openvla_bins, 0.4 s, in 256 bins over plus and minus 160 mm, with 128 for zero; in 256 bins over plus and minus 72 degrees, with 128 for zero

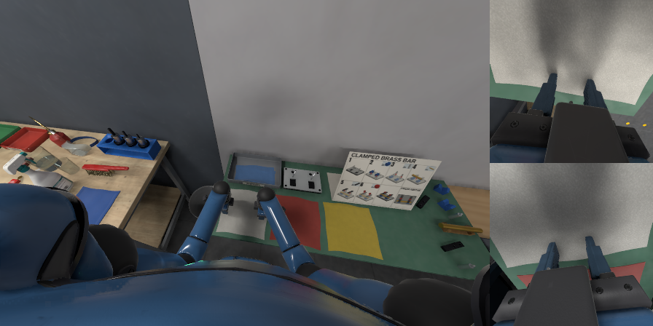R 92 270 880, 0 58 81, 16 -80 57, 45. L -102 245 898, 0 58 81, -16 80 -57, 45. Base. Head 9 54. Camera 1731, 0 -58 -81

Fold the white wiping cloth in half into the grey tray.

128 130 131 128 128 128 122 128 131 132 128 128 128 123 128 128 128 128 128
